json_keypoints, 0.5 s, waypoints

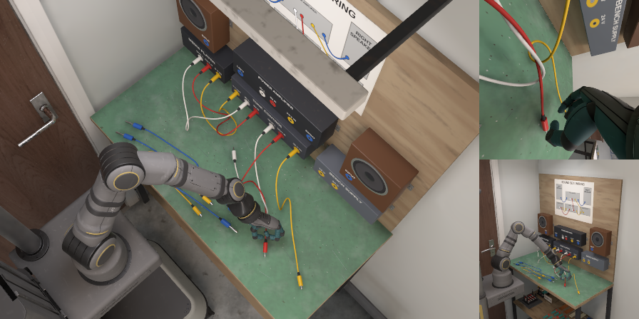R 418 -260 37, -33 -31 -89, 69 -73 0, 9, tips 15 24 91, 15 55 91, 5 37 63. Base. Camera 86 -510 1593, 26 28 -92, 73 -68 0
{"arm": {"points": [458.0, -222.0, 143.9, 408.1, -249.2, 37.2, 427.9, -270.1, 37.2], "thumb": [14.6, 24.3, 90.5], "index": [14.7, 54.9, 91.5], "middle": [5.2, 36.6, 62.5]}, "base": [0.0, 0.0, 0.000]}

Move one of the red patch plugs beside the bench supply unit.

{"arm": {"points": [457.5, -221.6, 114.2, 406.6, -250.6, 8.5, 426.6, -271.5, 8.6], "thumb": [14.7, 24.1, 90.0], "index": [14.5, 54.3, 91.2], "middle": [5.2, 36.6, 62.3]}}
